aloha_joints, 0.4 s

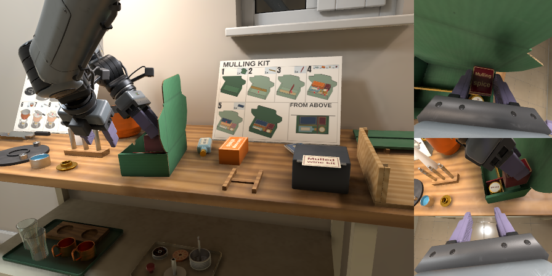R joints 28 38 -123 116 27 -38 -147, 102 5 131, 19 60 -78, 89 -44 -12, 50. L joints 19 43 -104 112 36 -42 -133, 242 63 116, 51 -37 -78, -45 -88 13, 49. Torso joints 781. Base. Camera 137 -738 336, 28 91 -30, 95 -31 -6
[0.331, 0.746, -1.815, 1.947, 0.626, -0.740, -2.315, 0.52, 0.487, 0.655, -2.151, 2.026, 0.476, -0.668, -2.563, 0.53, 0.781, 0.000, 0.000, 0.000]

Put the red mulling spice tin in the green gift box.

[0.316, 0.707, -1.807, 1.830, 0.591, -0.675, -2.259, 0.48, 0.487, 0.655, -2.151, 2.026, 0.475, -0.668, -2.563, 0.53, 0.781, 0.000, 0.000, 0.000]
